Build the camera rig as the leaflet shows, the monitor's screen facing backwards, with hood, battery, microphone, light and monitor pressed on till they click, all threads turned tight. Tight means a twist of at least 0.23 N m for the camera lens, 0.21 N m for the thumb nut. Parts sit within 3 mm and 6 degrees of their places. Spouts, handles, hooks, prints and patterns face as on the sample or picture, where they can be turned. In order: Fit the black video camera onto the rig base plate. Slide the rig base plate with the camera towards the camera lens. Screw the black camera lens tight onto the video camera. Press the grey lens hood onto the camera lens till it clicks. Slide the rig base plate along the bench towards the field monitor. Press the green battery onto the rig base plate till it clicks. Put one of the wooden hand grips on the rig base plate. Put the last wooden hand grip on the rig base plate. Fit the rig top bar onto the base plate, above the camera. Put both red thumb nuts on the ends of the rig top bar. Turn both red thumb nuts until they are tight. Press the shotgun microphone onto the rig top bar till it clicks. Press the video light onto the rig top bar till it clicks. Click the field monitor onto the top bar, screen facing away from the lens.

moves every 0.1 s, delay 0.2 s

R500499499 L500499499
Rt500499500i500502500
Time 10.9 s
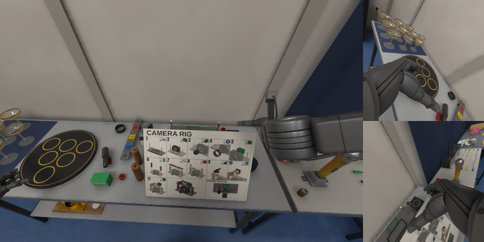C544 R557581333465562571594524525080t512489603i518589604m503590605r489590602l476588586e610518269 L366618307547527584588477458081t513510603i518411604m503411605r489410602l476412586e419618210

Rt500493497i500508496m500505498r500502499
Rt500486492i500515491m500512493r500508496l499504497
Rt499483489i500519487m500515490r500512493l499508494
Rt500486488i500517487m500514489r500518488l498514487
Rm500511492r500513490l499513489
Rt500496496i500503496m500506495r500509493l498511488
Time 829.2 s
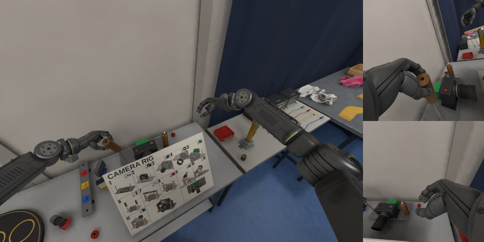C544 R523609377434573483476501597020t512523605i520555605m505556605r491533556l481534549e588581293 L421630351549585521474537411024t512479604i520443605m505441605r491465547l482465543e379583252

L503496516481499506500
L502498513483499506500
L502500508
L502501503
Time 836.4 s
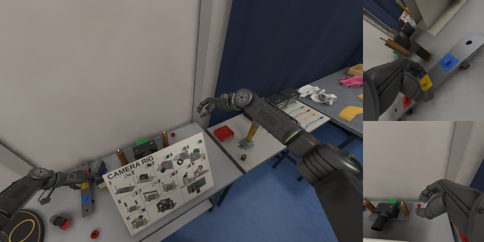C544 R523609377434573483476501597020t512523605i520555605m505556605r491533556l481534549e588581293 L382683326496600508412500452043t513488604i520432605m505433605r492466555l482467550e390600258

Lt500496500i500505500
Li500505500m500505500
Li500501500m500501500
Lt501489498i499504499m500504498r500500498l500500499
Lt501482497i499507499m500507498l500500498
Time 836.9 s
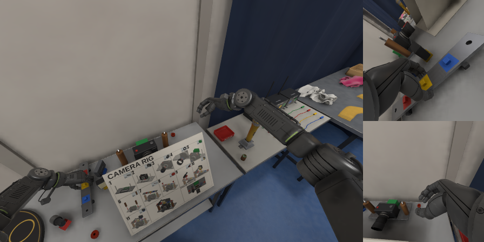C544 R523609377434573483476501597020t512523605i520555605m505556605r491533556l481534549e588581293 L382683326496600508412500452037t513485604i520436605m505436605r492466555l482467549e389600258

Lt501482496i499508498m500508497r500500497
Lt501482496i499510498m500510498l500500498
Lr500500498l501500498
Lr500500498
Lr500500498l500500498
hold
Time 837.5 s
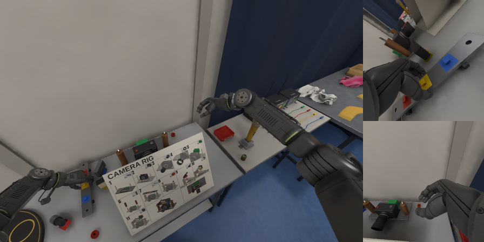C544 R523609377434573483476501597020t512523605i520555605m505556605r491533556l481534549e588581293 L382683326496600508412500452035t513484604i520436605m505436605r492466551l483467546e390600258

Lr500500498l500500498
hold
L501496499
L501486498r500499498l500499499
L502473496e482479486
L503457494
L506448493500498499500
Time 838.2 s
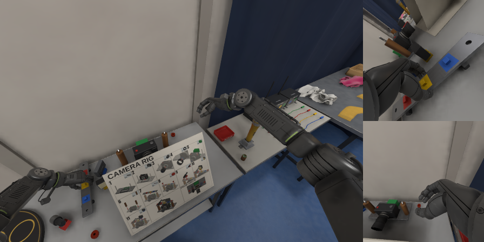C544 R523609377434573483476501597020t512523605i520555605m505556605r491533556l481534549e588581293 L382682325496600508412500452035t513484604i520436605m505436605r492466548l482466544e387597256

L509450495501494494500
L512458497502488490500
L514470500504484486500
L513479501504482485500
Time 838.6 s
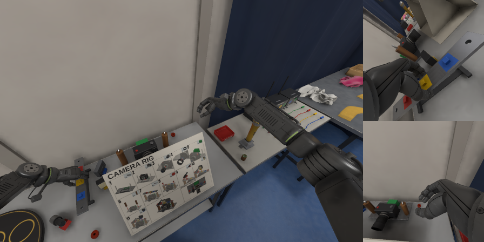C544 R523609377434573483476501597020t512523605i520555605m505556605r491533556l481534549e588580293 L384666324499600509415504447035t513484604i520436605m505436605r492465548l482466543e379585249

L513485502504481484500
L513487502504481484500
L513488502504480484500
L514488503504480484500e504508482
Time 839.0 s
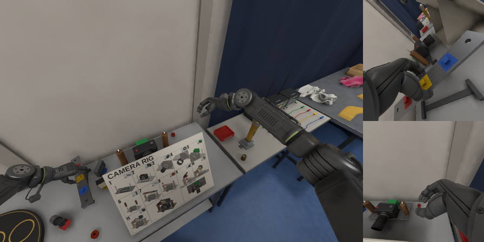C544 R523609377434573483476501597020t512523605i520555605m505556605r491533556l481534549e588580293 L388661325512598513427518434035t513484604i520436605m505437605r492465548l482466543e379585243

L515487505504480484500e504508484
L516486508503480484500e506511485
L519485513501480485500e506511489
L523483519498480485500
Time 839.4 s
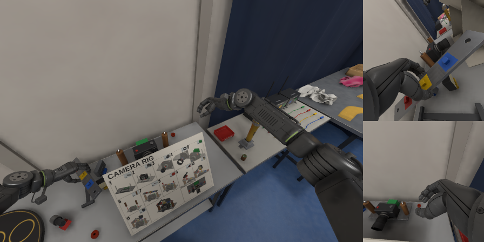C544 R523609377434573483476501597020t512523605i520555605m505556605r491533556l481534549e588581293 L393657327525594521448532421035t513484604i520437605m505437605r492465548l482466543e380587237

L528480527495480486500
L531478534493481487500
L532479537491484489500
L530480537489487492500
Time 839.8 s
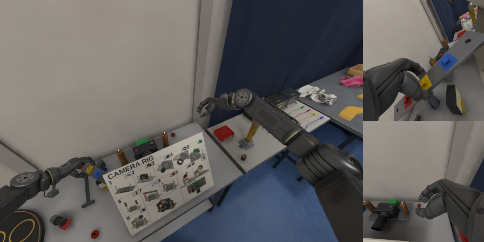C544 R523609377434573483476501597020t512523605i520555605m505556605r491533556l481534549e588581293 L400652334535590525472536411035t512484604i519437605m505437605r492465548l482466543e380587239

L527481536488490494500i500508499r500499499l500499500
L522482533488491496500
L518483530488493498500e501475542
L516484528489493499500e505486536
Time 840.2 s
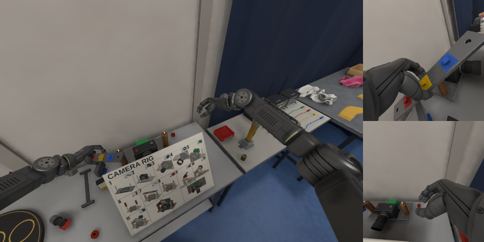C544 R523609377434573483476501597020t512523605i520555605m505556605r491533556l481534549e588581293 L411647346540589519488526404035t512484604i520437605m505437605r492465547l482465543e377576254

L518485528488493499500
L525484535485492500500
L532483541482490502500
L537484542480488504500
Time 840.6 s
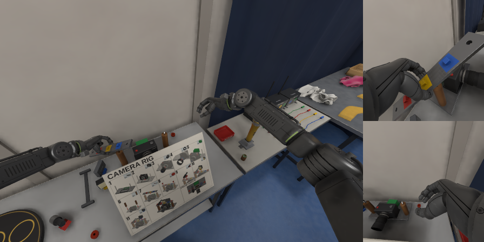C544 R523609377434573483476501597020t512523605i520555605m505556605r491533556l481534549e588580293 L417643355541590510495513401035t512484604i520437605m505437605r492464547l482465543e379574265

L538485538480487507500
L538488530481486510500
L537492523482486512500
L535496515483487514500
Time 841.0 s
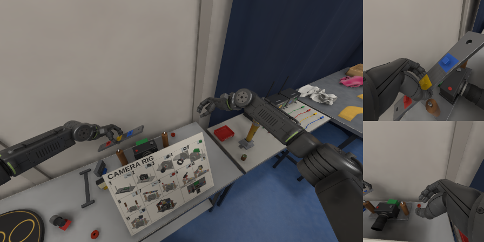C544 R523609377434573483476501597020t512523605i520555605m505556605r491533556l481534549e588580292 L429639368536593492508488401035t512484604i520437605m505436606r492464547l482465543e388579279

L534498509484487515500t503482496m499510497e538501542
L533500505485488516500e539498540
L532502503486488517500e542497539
L530505501486489516500e544497536
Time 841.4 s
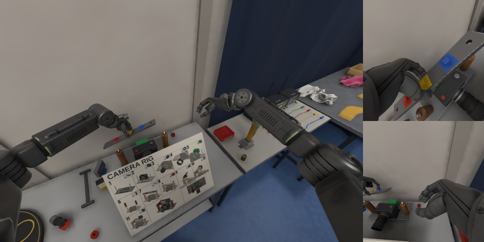C544 R523609376434573483476501597020t512523605i520555605m505556605r491533556l481534549e588580292 L438639372526595480523474406035t513484604i520436605m505437606r492464547l482465543e399580293

L527508500487490515500e544495533
L520512500490492511500e537494526
L513514500494495508500e528494519
L507512499497497504500e518495512
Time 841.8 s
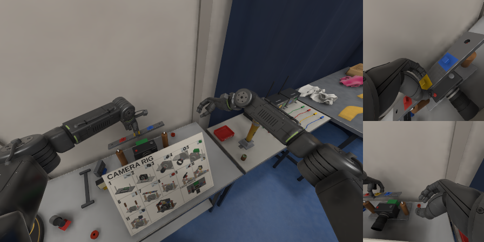C544 R523609376434573483476501597020t512523605i520555605m505556605r491533556l481534549e588580292 L447642373511594467541465415035t514484604i520436605m504437605r492464547l482465543e411579303

L504507499e512495509
L502503498
Lt500482496m500509497
hold
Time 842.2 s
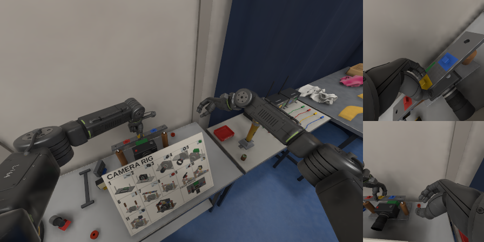C544 R523609376434573483476501597020t512523605i520555605m505556605r491533556l481534549e588580292 L449646373509593465544464417035t514484604i520436605m504437605r492464547l482465543e415577305

hold
hold
L500503499500502501500
L500508499500504502500
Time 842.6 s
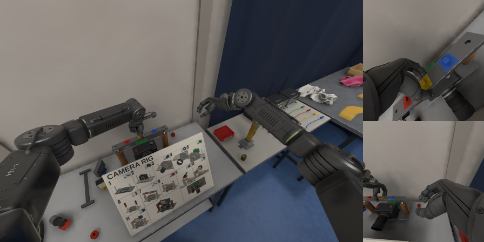C544 R523609376434573483476501597020t512523605i520555605m505556605r491533556l481534549e588580292 L449646373509593465544464418035t513484604i520436605m505437605r492464547l482465543e415577306

L500510499
L501508499
L501504498
L501502497
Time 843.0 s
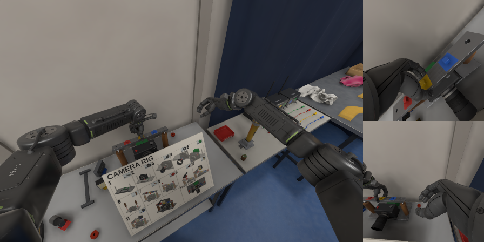C544 R523609376434573483476501597020t512523605i520555605m505556605r491533556l481534549e588580292 L449648373507593464542465416035t513484604i520436605m505437605r492464547l482465543e416578306

L502500496
L502499496502500501500
L502499496507500504500
L502498495513500507500
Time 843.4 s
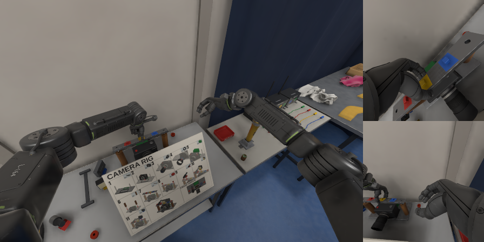C544 R523609376434573483476501597020t512523605i520555605m505556605r491533556l481534549e588580292 L449650372506593464542465416035t513484604i520436605m505437605r492464547l482465543e416579306

L502498494517500510500
L503498494519500510500
L503499495519501509500
L503500496516501508500
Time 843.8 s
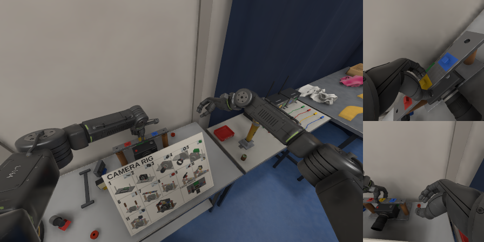C544 R523609376434573483476501597020t512523605i520555605m505556605r491533556l481534549e588580292 L449650372499597477544480412035t513484604i520436605m505436605r492464547l482465543e413579304

L502501497511500506500
L501502498506500503500
hold
L500500499t499482496i499509499
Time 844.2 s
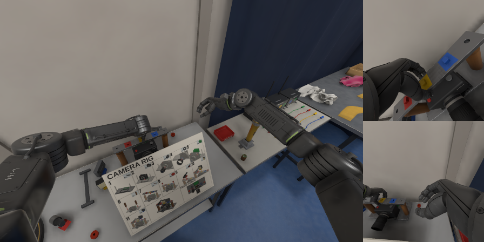C544 R523609376434573483476501597020t512523605i520555605m505556605r491533556l481534549e588580292 L449651372490599494545499410035t513484604i520436605m505437605r492464547l482465543e412581303

hold
hold
hold
L500503499
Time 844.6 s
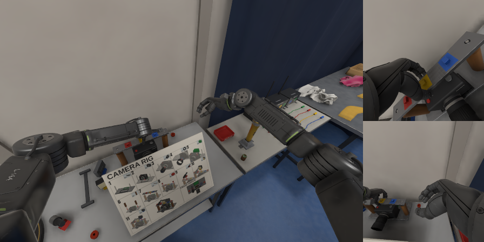C544 R523609376434573483476501597020t512523605i520555605m505556605r491533556l481534549e588580292 L449651372490599495544500410035t513484604i520436606m505436605r492464547l482465543e412581302

L500508499
L501511499499500500500
L501511499
L500509499
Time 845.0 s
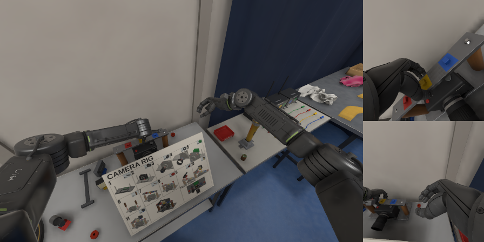C544 R523609377434573483476501597020t512523605i520555605m505556605r491533556l481534549e588580292 L449653372490599494545499410035t512484604i520436606m505437605r492464547l482465543e413582303

L500505499
hold
hold
hold
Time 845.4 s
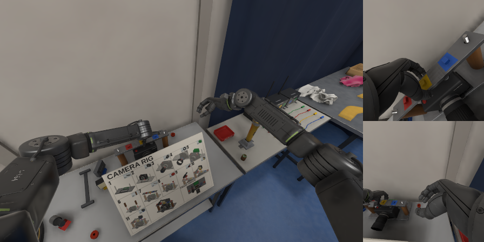C544 R523609377434573483476501597020t512523605i520555605m505556605r491533556l481534549e588580292 L449656372490599494545499411035t512484604i520436606m505437605r492464547l482465543e414583303

hold
L500500499t500491498i500505499m500505499
Lt501500500i500500501m500501500
Lt500501500i500499500m500499500
Lt500501500i500498500m500498500
Lt500501500i500498499m500498500
Lt500502500i500497500m500497500
Lt500508500i500493500m500492500r500500502l500500501
Li500493500r500501503l500502504
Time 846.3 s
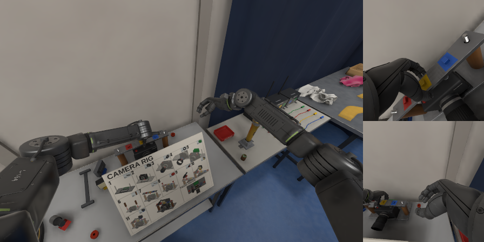C544 R523609377434573483476501597020t512523605i520555605m505556605r491533556l481534549e588580292 L449656372490599494544499410041t513487605i520433606m505434605r492464547l482465543e414583303

Lm501495500r500502506l500501503
Lr500500504l501502503
R505499498500500499500t500496499i500504500m500504500 L500494499r500500502l501501503
R516500495501500496500t500491499i500510500m500509500 L500483499r500500502e497490503
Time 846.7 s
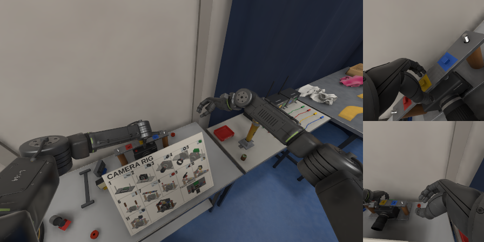C544 R523609377434573483476501597020t512523605i520555605m505556605r491533556l481534549e588580292 L449656372490599494544499410055t512494605i520427606m505427605r492466552l482467546e414583303

R531501491502499493500t500488500i500513500m500512500 L500474499500503500500t500496500i500503500m500504500r500501503l500500503
R547502487503499489500i500509500 L501473498500510499500i500504500
R559502485504498486500 L501479497500516498500t500496500i500504500m500504500
R566503483504498484500 L501487497501521497500t500497500i500501500
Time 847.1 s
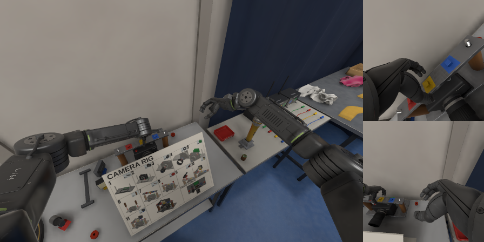C544 R531610375439577484476501597042t512512605i520567605m505567605r491533556l481534549e593579290 L449650372490599494542499409050t513492605i520429606m505430605r492466555l482467550e412580303

R569503482504498483500 L500493497501524496500t500499500i500501500
R570503482503498483500e531487477 L500497497500525496500
R571503482503499483500e529486478 L501498495500526497500
R571503482503499483500e528485475 L503497492500526497500
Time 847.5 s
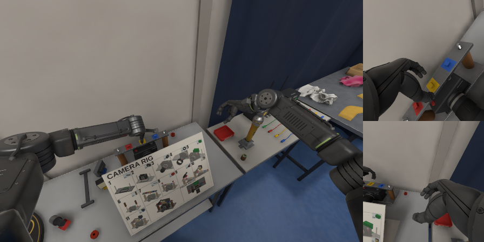C544 R552611370454588487474501597045t512510605i520568605m505569605r491533556l481534549e604577283 L449647372492600497518498402046t513490605i520431606m505431605r492466555l482467550e405577300

R570503481503499483500 L504496489500526497500
R567503481503499483500 L505496487500526497500
R560502483503499485500 L506495486500526498500
R548501486502499488500 L507495484500526498500
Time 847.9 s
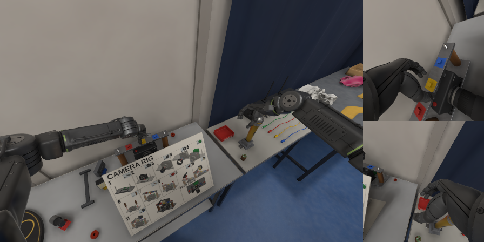C544 R575613365471595490474502596045t512510605i520568605m505569605r491533556l481534549e613573274 L451646369494600498490498401046t513490605i520431606m505431605r492466555l482467550e400575296

R535501490502500491500 L507495483500526498500
R520501494 L508495482500526498500e491489495
R509500496500500497500 L508495481499525498500e492488496
L508495480499525499500e494487498
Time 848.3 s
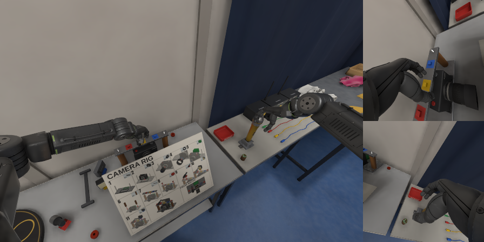C544 R588614362481598492473503596045t512510605i520568605m505569605r491533556l481534549e617571269 L453645365496600500462498408046t513490605i520431606m505431605r492466555l482467550e396572294

L508494480499526499500
R500499499 L509494479500526499500
L509494478500526498500
L510494478500526498500
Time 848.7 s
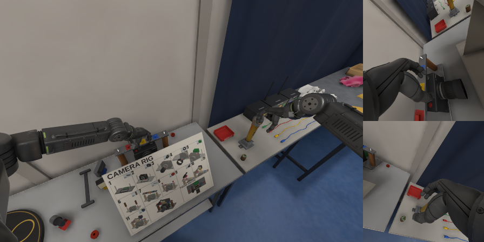C544 R589614361483598492473504596045t512510605i520568605m505569605r491533556l481534549e617571269 L456644358497600500437498422046t513490605i520431606m505431605r492466555l482467550e394568293

L510494478499526499500
L510494479499525499500
L509494480500522499500
L507495484500518499500
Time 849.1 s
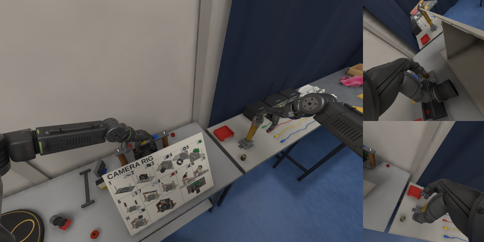C544 R589614361483598492473504596045t512510605i520568605m505569605r491533556l481534549e617571269 L459642351498600500416498445046t513490605i520431606m505431605r492466555l482467550e392567292

L505496487500513499500
hold
L502499496500504500500
L501499498
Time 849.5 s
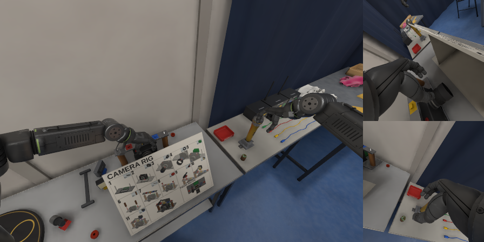C544 R589614361483598492473504596045t512510605i520568605m505569605r491533556l481534549e617571269 L461641348499600500410499457046t513490605i520431606m505431605r492466555l482467550e392567291

hold
hold
B500500501
B500498507
B501496518
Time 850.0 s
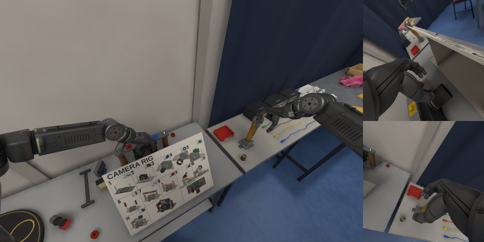C544 R589614361483598492473504596045t512510605i520568605m505569605r491533556l481534549e617571269 L461641348499600500409499458046t513490605i520431606m505431605r492466555l482467550e392567291

B502493529
B502491538
B503489547
B504487555
